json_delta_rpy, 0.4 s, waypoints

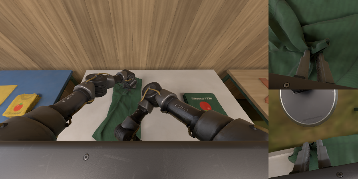R 157 10 28, 0 0 -100, -1 100 0, 16. L 643 60 27, 41 17 -90, 4 -98 -17, 16. Base. Head 0 55. Camera 122 0 750, 57 0 -82, 0 -100 0

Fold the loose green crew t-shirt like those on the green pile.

{"right": {"position": {"x": 0.2, "y": 0.2, "z": 0.9}, "grip": 0.29}, "left": {"position": {"x": 0.2, "y": 0.2, "z": 0.7}, "grip": 0.30}, "base": {"forward": -0.1, "left": 0.0, "turn_left": 0.0}}
